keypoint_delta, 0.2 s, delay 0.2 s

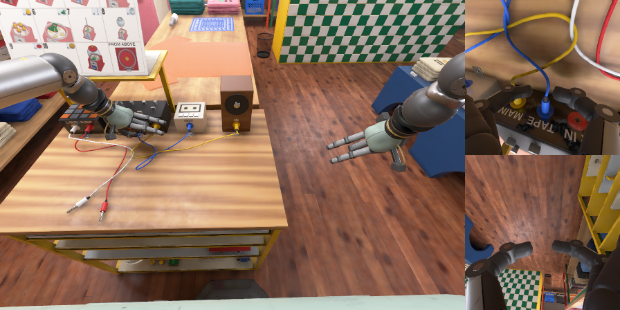R 406 442 380, 11 94 31, -99 12 -1, 25, tips 0 -22 128, 23 102 129, 0 20 131, -23 102 129. L -346 505 522, 32 93 20, -95 32 5, 26, tips 0 23 129, 23 -102 129, 0 -21 131, -23 -103 129. Base. Camera 542, 0 77 64, 100 0 0

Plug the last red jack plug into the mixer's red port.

R500500500t500500500i500500500m500500500r500500500 L508468462482498512473513494t500499500i500499499m500501500r500501500 B500500500
